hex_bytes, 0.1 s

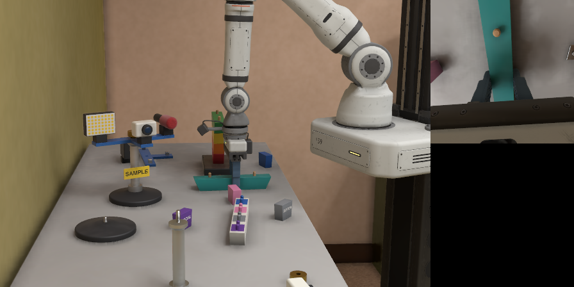R 53 512 1768, 0 100 0, -12 0 99, 31. Base. Camera 533, 0 22 97, 100 0 0

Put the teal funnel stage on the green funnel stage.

7FF8007CC800800800FFF800800800
